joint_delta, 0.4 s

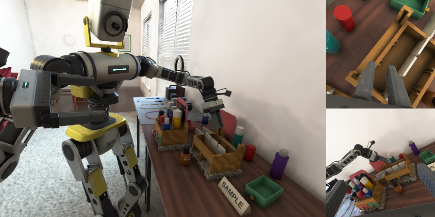R joints -4 36 51 129 -57 86 -10, 308 -278 379, 47 88 -10, 79 -47 -39, 110. L joints 59 59 -63 111 -119 69 30, 504 235 168, 47 -17 -87, -34 -94 0, 19. Torso joints 431. Base. Camera 599 -487 473, -46 83 -33, 86 50 5

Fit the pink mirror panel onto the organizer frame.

R501501500500501499502500 L521492501491467593663504 B500500500
